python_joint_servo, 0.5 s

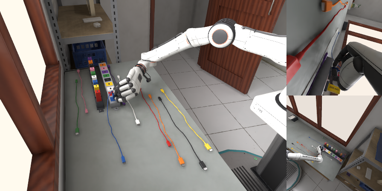R joints 51 77 50 -75 -94 9, 737 -422 46, 92 -3 -40, 4 100 4, 1, tips 21 50 155, 25 80 159, 9 64 89, -14 61 79, -31 60 72. Torso joints 566. Base. Camera 835 368 651, -25 -76 -61, -95 31 0
arm.servo_j([0.891, 1.336, 0.875, -1.305, -1.641, 0.165])
arm.gripper.move(0.001)
arm.move_thumb(0.021, 0.050, 0.155)
arm.move_index(0.025, 0.080, 0.159)
arm.move_middle(0.009, 0.064, 0.089)
arm.move_ring(-0.014, 0.061, 0.079)
arm.move_little(-0.031, 0.060, 0.072)
torso.move(0.566)
base.move(0.000, 0.000, 0.000)

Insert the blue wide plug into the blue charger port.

arm.servo_j([0.891, 1.336, 0.877, -1.308, -1.641, 0.167])
arm.gripper.move(0.002)
arm.move_thumb(0.021, 0.049, 0.155)
arm.move_index(0.026, 0.082, 0.159)
arm.move_middle(0.009, 0.064, 0.088)
arm.move_ring(-0.015, 0.061, 0.079)
arm.move_little(-0.031, 0.059, 0.073)
